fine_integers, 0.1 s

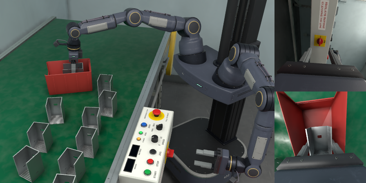R 705 -362 851, 11 -4 -99, -37 -93 0, 68. L 445 374 702, 71 -70 0, 1 1 100, 60. Camera 1139 992 1659, -43 -70 -57, -85 52 1
70501,-36161,85138,30596,-5919,1769,6772,44456,37389,70184,14730,6286,6050,6000

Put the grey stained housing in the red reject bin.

70675,-36243,82321,30597,-5915,1648,5775,44459,37406,70174,14731,6282,6053,6000
